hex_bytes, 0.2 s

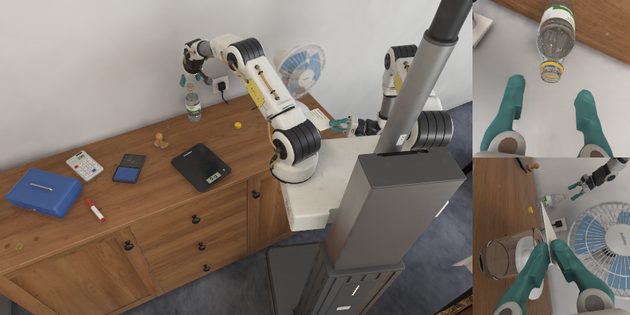R 356 924 961, -99 0 17, 0 -100 0, 0. L -204 818 1123, -24 91 34, -82 -1 -57, 56. Camera 1839, -2 76 65, 100 2 0

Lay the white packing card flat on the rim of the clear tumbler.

7EC7F8800800800800FFD80080080080080080039C
